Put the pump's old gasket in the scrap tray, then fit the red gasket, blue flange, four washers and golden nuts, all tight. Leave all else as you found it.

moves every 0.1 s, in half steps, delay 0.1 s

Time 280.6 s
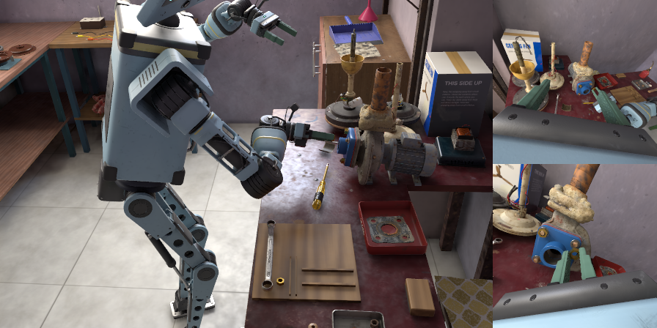C533 R563714610598514486498436423018e500702542 L530650677578539452448500415090e437669745

hold
hold
R517504496
R533506492
R536506491
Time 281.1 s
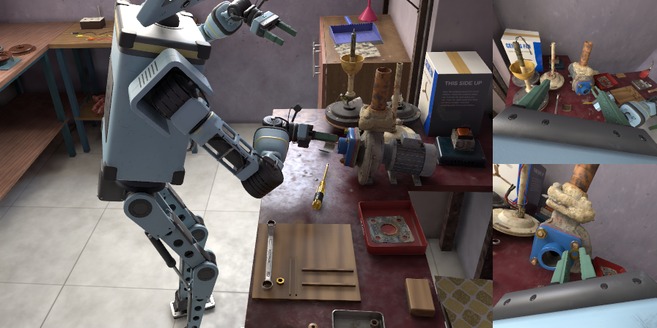C533 R567714609598514486498436423018e501702541 L530650677578539452448500415090e437669745

R526506493
R514502497
R504500500
hold
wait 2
R504500500
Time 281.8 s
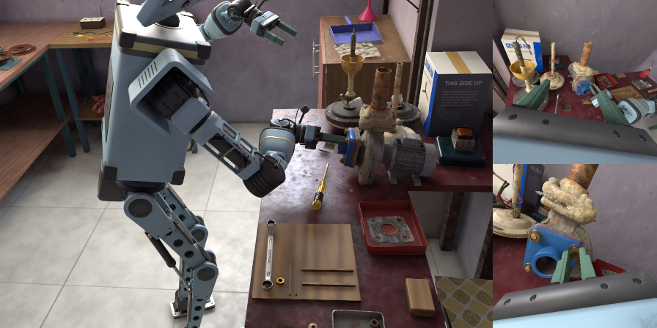C533 R570715608598514486499436423018e501701541 L530650677578539452448500415090e437669745

R507500498
R509500499
R511500500
R500500500
hold
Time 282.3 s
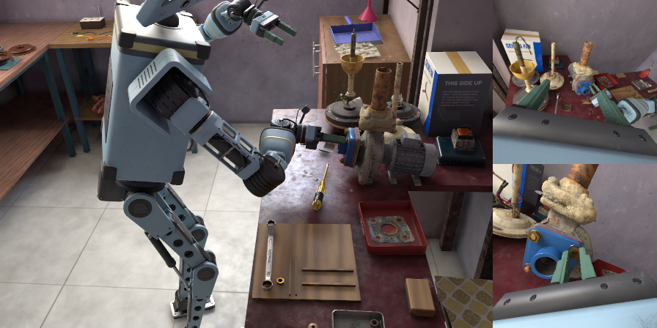C533 R571715608598514486498436423018e501701541 L530650677579539452448500415090e437669745

hold
hold
hold
hold
R502500501520502497500
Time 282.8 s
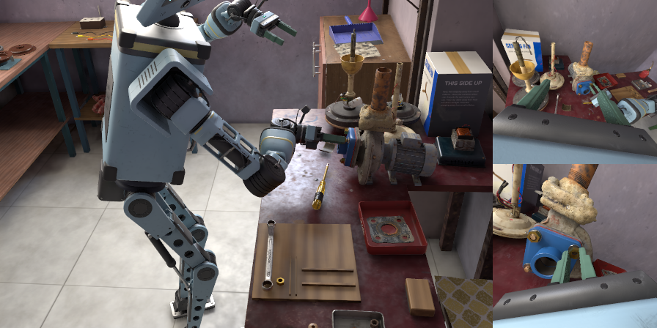C533 R571715608598514486499436423018e501701541 L530650677578539452448500415090e437669745

R502500501545506494500
R502500501575510491500
R502500501598514487500
R502500501607516484500
R502500501607516484500
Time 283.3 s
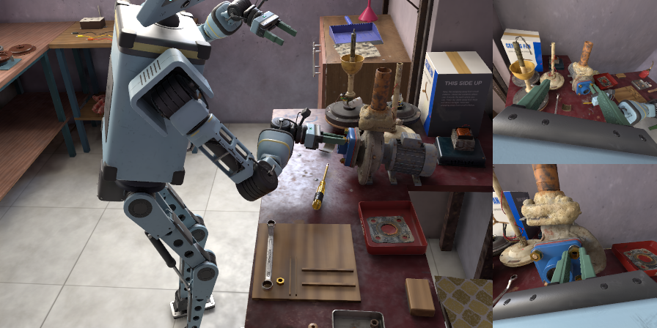C533 R571715609598515487486503401018e494707542 L530650677578539452448500415090e437669745

R502500501607518484500
R502500501609518485500e467522517
R503500499609518485500
R503500499610518483500
R503500499609518485500
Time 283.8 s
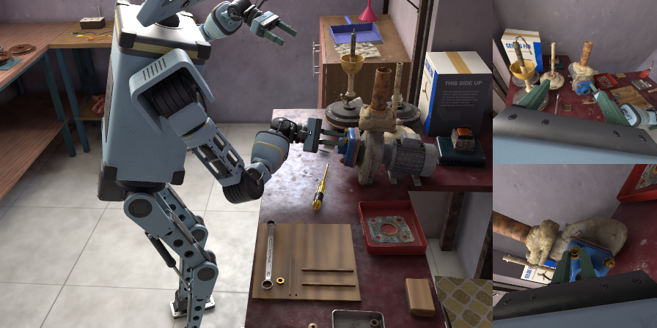C533 R571715609598514487481587454018e484714547 L530650677578539452448500415090e437669745

R503500497609518485500
R503500497609518485500e468514520
R501500496607518486500
R501502496593516487500
R501502496573512490500
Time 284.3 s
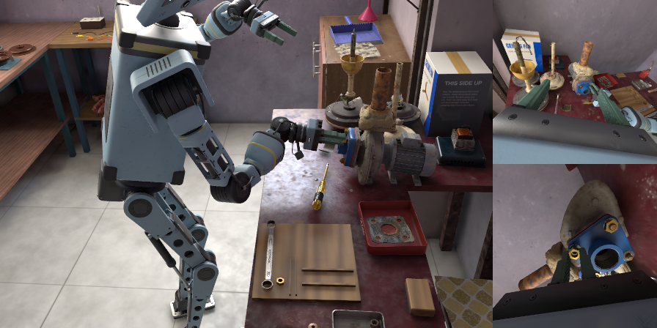C533 R571714609598514487494587549018e475718553 L530650677578539452448500415090e437669745

R501502496541508495500
R501502496515504500500
hold
hold
R500500500500500500500
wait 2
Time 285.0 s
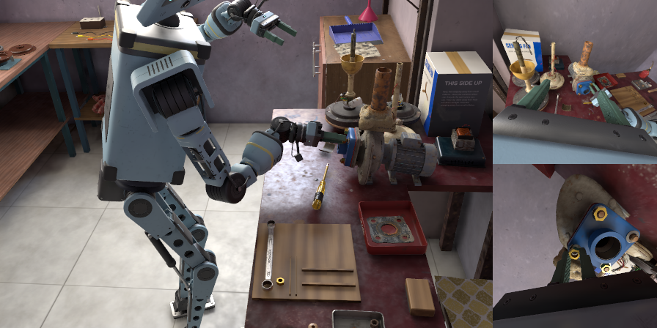C533 R571714609598514487498576565018e472718555 L530650677578539452448500415090e437669745

hold
R500500500500500500500
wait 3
R501502498477498504510
R501502496452494507509
R501502498425488511500
R498502499403484516500
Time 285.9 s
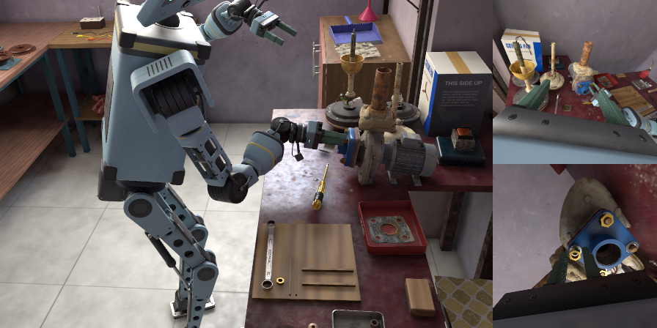C533 R571715609598514487490596528027e475717552 L530650677578539452448500415090e437669745

R497502501393484516500
R500502500391482515500e540482475
R500502500390482517500
R498500499392484517500
R498502499393484516500
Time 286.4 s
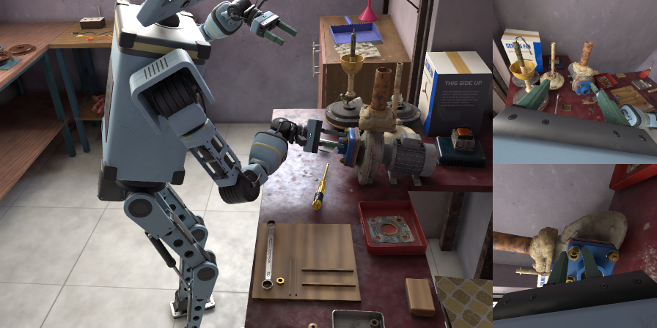C533 R571715609598515486480577440027e485713546 L530650677578539452448500415090e437669745

R500500500391482515500e540476479
R500500500390482517500
R501500498390482517500
R501500498393482516500
R500500500393482516500
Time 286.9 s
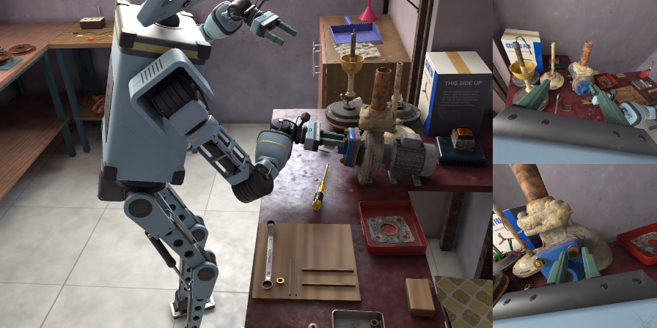C533 R571715608598515487489486402027e495706542 L530650677578539452448500415090e437669745

R500500500395484516500
R500498500402486515500e537468493
R501498498430490509500
R500500500464494505487
R500502500506500500500
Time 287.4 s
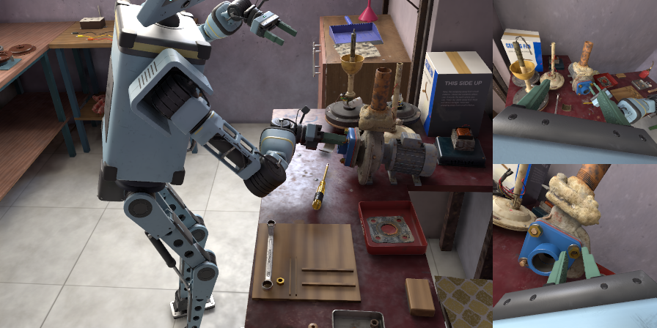C533 R571715608598515486503423436026e502700540 L530650677578539452448500415090e437669745

R500500500543506495500
R500500500575512489500
R500500500598516485500
R500500500607518484500
R500500500609518485500
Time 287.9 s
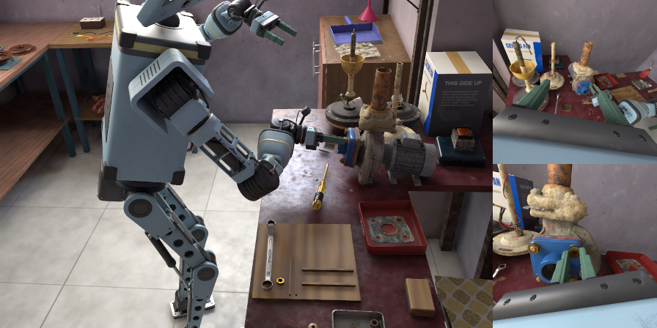C533 R571715609598515487490483402018e495706542 L530650677578539452448500415090e437669745

R501500498610518483500e465526512
R501500498610518483500
R501500498609518485500
R500500496609518485500
R500500496609520485500
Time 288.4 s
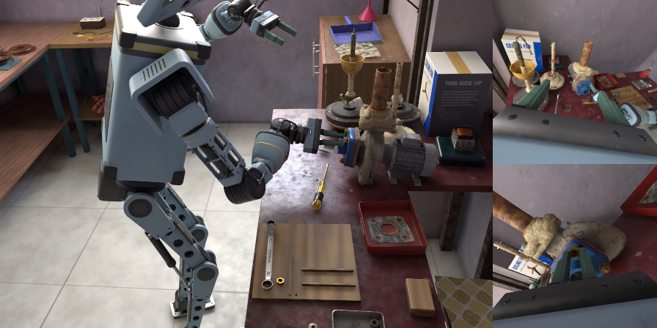C533 R571715609598514488481576437018e485713546 L530650677578539452448500415090e437669745

R500500494609520485500e464518520
R500500494609518485500
R500502494609518485500
R498502493607520486500
R498504493599518490500
